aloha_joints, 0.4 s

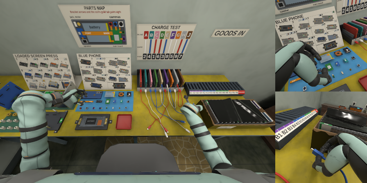R joints 2 22 -9 102 1 -100 153, 431 -416 837, 56 -15 -81, -14 -99 9, 0, tips 16 29 90, 16 45 92, 5 38 53. L joints 2 26 22 129 94 -108 60, 378 285 1012, 3 -57 -82, -100 -4 0, 14, tips 14 -21 91, 14 -58 91, 6 -37 62. Torso joints 319. Base. Head 0 49. Camera 97 0 1443, 62 0 -79, 0 -100 0
[0.036, 0.449, 0.392, 2.260, 1.632, -1.893, 1.054, 0.17, 0.014, -0.021, 0.091, 0.014, -0.058, 0.091, 0.006, -0.037, 0.062, 0.042, 0.391, -0.160, 1.780, 0.024, -1.754, 2.678, 0.00, 0.016, 0.029, 0.090, 0.016, 0.045, 0.092, 0.005, 0.038, 0.053, 0.319, 0.000, 0.000, 0.000, -0.003, 0.850]

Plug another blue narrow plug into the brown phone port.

[0.036, 0.451, 0.392, 2.262, 1.634, -1.893, 1.057, 0.18, 0.014, -0.021, 0.091, 0.014, -0.058, 0.091, 0.006, -0.037, 0.062, -0.157, 0.313, -0.156, 2.030, -0.032, -1.792, 2.617, 0.00, 0.018, 0.041, 0.085, 0.018, 0.034, 0.085, 0.005, 0.037, 0.053, 0.319, 0.000, 0.000, 0.000, -0.002, 0.850]
